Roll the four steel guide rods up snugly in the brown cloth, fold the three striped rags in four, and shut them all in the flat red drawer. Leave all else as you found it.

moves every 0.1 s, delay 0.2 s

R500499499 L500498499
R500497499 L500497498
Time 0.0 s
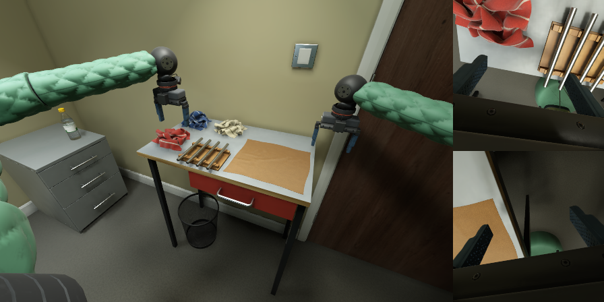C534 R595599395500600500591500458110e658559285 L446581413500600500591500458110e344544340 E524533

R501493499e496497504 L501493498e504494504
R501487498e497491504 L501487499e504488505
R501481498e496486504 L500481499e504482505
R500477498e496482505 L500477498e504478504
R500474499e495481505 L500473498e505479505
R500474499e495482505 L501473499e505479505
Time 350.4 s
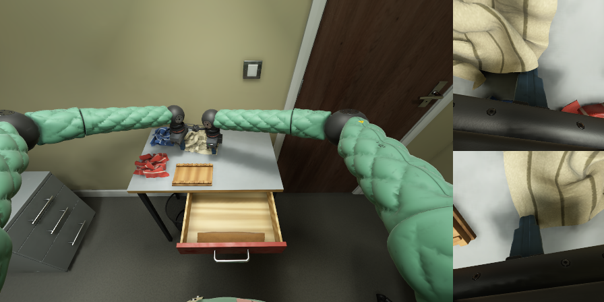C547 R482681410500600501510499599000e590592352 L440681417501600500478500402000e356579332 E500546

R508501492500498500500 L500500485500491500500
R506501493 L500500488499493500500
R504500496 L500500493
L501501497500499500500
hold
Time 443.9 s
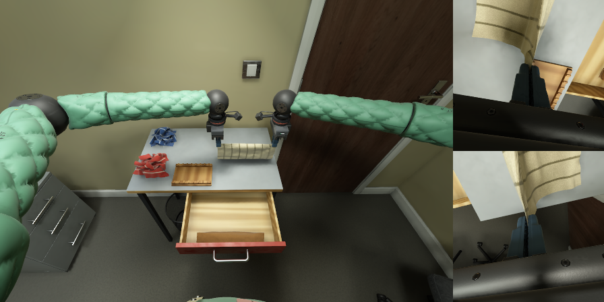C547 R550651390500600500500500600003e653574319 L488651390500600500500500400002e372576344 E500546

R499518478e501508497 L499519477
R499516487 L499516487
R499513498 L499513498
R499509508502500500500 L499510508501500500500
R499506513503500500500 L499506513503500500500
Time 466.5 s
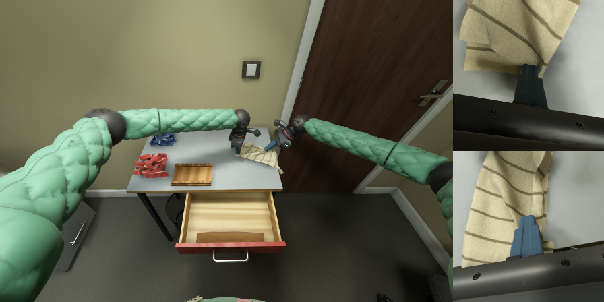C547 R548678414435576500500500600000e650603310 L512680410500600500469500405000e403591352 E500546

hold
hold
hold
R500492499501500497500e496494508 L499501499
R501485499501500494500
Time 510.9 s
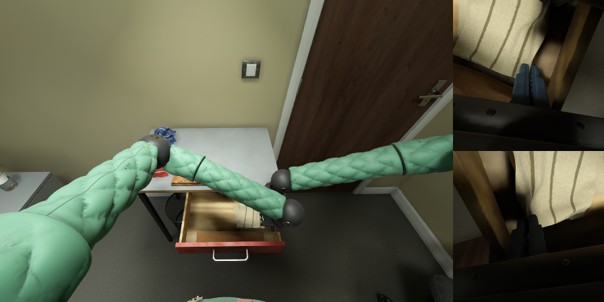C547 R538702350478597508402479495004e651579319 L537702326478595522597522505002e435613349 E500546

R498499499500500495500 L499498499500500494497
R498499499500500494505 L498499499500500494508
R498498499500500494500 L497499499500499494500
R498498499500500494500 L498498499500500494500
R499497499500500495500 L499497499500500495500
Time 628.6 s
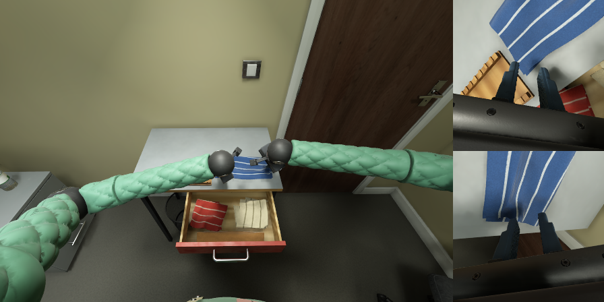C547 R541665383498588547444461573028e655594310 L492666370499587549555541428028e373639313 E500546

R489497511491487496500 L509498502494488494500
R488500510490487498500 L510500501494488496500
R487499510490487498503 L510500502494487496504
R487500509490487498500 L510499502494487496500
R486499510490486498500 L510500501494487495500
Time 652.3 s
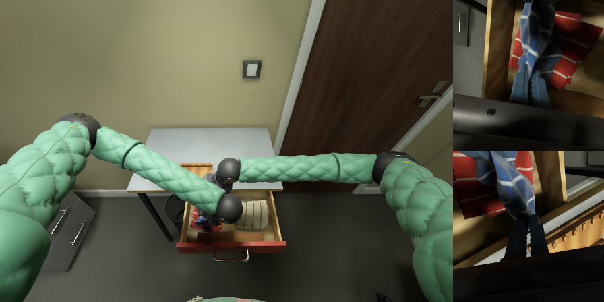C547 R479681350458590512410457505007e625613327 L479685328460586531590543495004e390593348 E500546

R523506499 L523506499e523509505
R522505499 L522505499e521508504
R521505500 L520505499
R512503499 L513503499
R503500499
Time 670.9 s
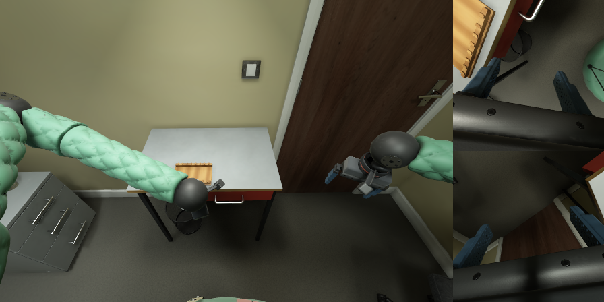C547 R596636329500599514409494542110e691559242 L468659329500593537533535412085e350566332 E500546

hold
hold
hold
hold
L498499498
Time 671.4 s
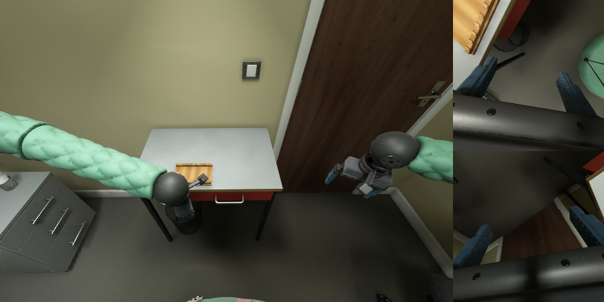C547 R596636329500599514409494542110e691559242 L461657328499594533537531412086e344564327 E500546

hold
L498500498
L498500499
hold
hold
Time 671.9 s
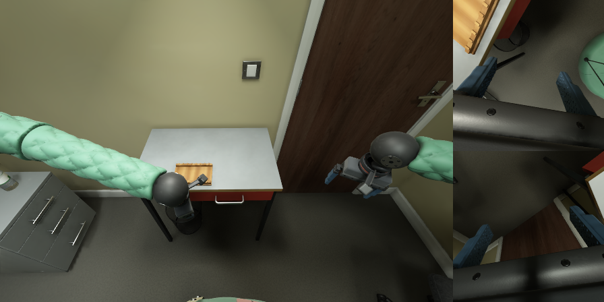C547 R596636329500599514409494542110e691559242 L461657328499594533537531412086e344564327 E500546

hold
hold
hold
hold
hold
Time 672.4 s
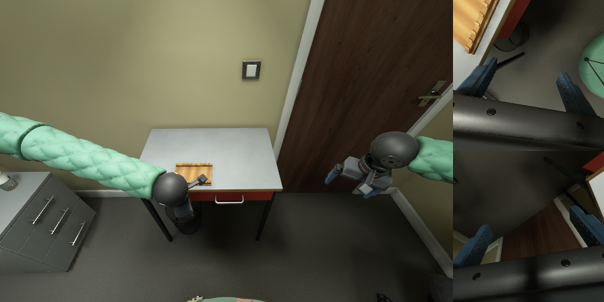C547 R596636329500599514409494542110e691559242 L461657328499594533537531412086e344564327 E500546

hold
hold
hold
hold
hold
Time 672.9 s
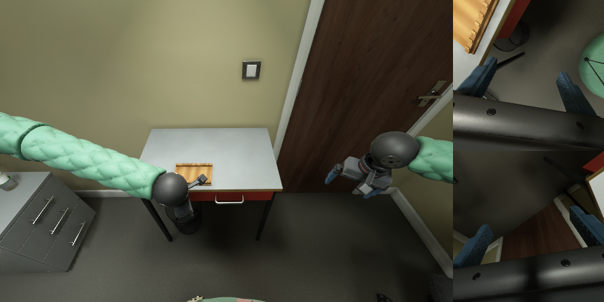C547 R596636329500599514409494542110e691559242 L461657328499594533537531412086e344564327 E500546

done
